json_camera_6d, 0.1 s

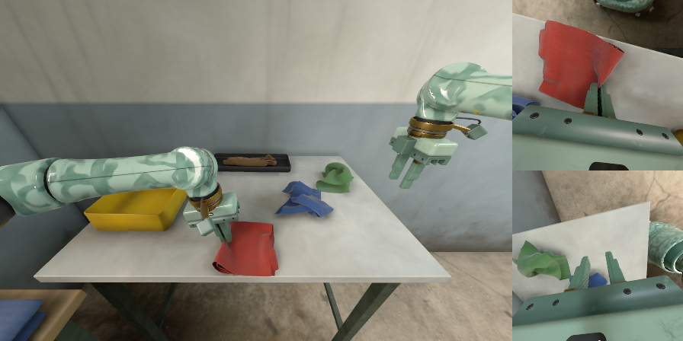R 370 22 439, 0 85 53, 1 53 -85, 30. L -77 168 433, 21 83 51, -98 18 10, 4. Base. Head 0 32. Camera 1242, 0 -85 -52
{"right": {"position": [0.370, 0.022, 0.439], "rotation": [1.000, -0.006, 0.010, 0.011, 0.526, -0.850], "gripper": 0.030}, "left": {"position": [-0.077, 0.168, 0.433], "rotation": [0.009, 0.524, -0.851, -0.977, 0.184, 0.103], "gripper": 0.004}, "base": [0.000, 0.000, 0.000], "head": [0.000, 0.551]}

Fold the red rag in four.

{"right": {"position": [0.371, 0.022, 0.439], "rotation": [1.000, -0.006, 0.010, 0.012, 0.526, -0.850], "gripper": 0.030}, "left": {"position": [-0.079, 0.172, 0.436], "rotation": [0.008, 0.525, -0.851, -0.973, 0.201, 0.115], "gripper": 0.000}, "base": [0.000, 0.000, 0.000], "head": [-0.002, 0.551]}
